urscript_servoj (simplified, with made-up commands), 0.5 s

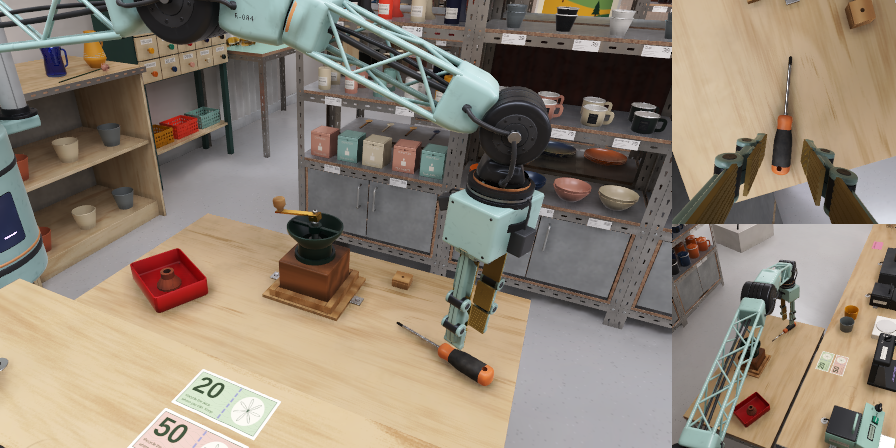R joints -10 76 36 0 69 -147, 1101 184 893, -2 0 -100, 40 92 -1, 50. Torso joints 226. Base. Camera 1169 -457 1417, -38 78 -49, 89 45 2
servoj([-0.1696, 1.3246, 0.6344, 0.0018, 1.2025, -2.5609])
rq_move(182)
set_torso([0.226])
set_base([0.000, 0.000, 0.0000])

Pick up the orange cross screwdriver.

servoj([-0.1666, 1.3512, 0.6082, -0.0003, 1.1801, -2.6280])
set_base([0.000, 0.000, -0.0004])
